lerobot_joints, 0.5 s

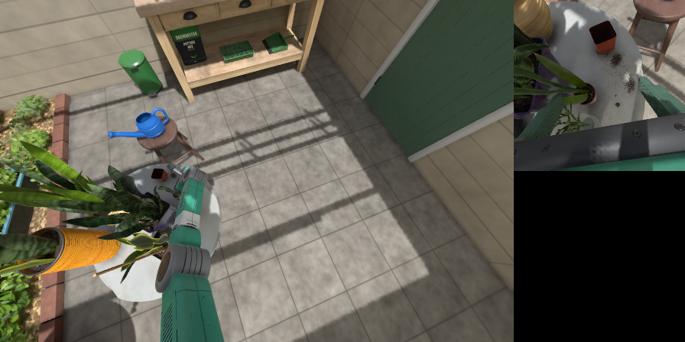R joints 127 -42 -110 40 4 -56 89, 497 404 712, 14 65 -74, 98 -22 0, 108. Torso joints 315. Camera 256 3 1523, 36 2 -93, 5 -100 0
{"j1.pos": 127.1, "j2.pos": -41.7, "j3.pos": -110.0, "j4.pos": 39.6, "j5.pos": 4.0, "j6.pos": -55.7, "j7.pos": 88.9, "grip.pos": 99, "t1.pos": 315.0}

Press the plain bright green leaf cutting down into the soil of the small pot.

{"j1.pos": 127.6, "j2.pos": -41.8, "j3.pos": -110.1, "j4.pos": 38.8, "j5.pos": 3.9, "j6.pos": -55.2, "j7.pos": 88.6, "grip.pos": 99, "t1.pos": 315.0}
